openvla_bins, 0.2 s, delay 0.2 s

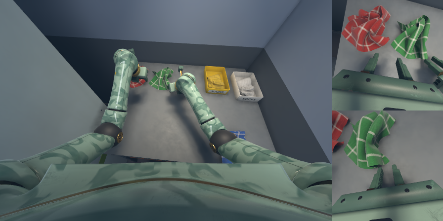R 54 -147 712, -17 -10 98, 95 -27 14, 26. L -143 -183 643, 7 5 100, 99 13 -8, 50. Base. Head 0 60. Camera 1374, 0 -50 -87

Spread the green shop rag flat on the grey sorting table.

128 129 128 128 128 128 61 128 128 128 128 128 128 115 128 128 128 128 128
